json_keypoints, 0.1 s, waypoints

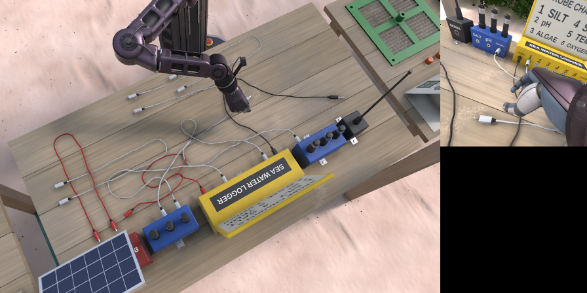R 371 -349 85, 16 35 -92, 82 -57 -7, 15, tips 13 20 104, 13 59 106, 5 36 62, -8 34 55, -18 33 50. Base. Camera 509 -885 1231, -11 30 -95, 86 51 6
{"arm": {"points": [351.1, -390.8, 195.5, 356.4, -339.2, 86.0, 384.7, -359.0, 83.5], "thumb": [12.6, 20.3, 104.1], "index": [12.7, 58.8, 105.6], "middle": [5.4, 36.2, 61.7], "ring": [-8.0, 33.7, 55.4], "little": [-17.6, 32.5, 50.2]}, "base": [0.0, 0.0, 0.000]}

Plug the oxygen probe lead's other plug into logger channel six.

{"arm": {"points": [327.5, -390.7, 185.1, 325.5, -341.9, 74.1, 358.7, -354.5, 73.6], "thumb": [11.9, 20.2, 104.5], "index": [12.7, 59.4, 105.8], "middle": [5.3, 36.4, 61.9], "ring": [-8.0, 33.9, 54.8], "little": [-17.5, 32.5, 50.3]}, "base": [-0.2, -0.6, 0.000]}
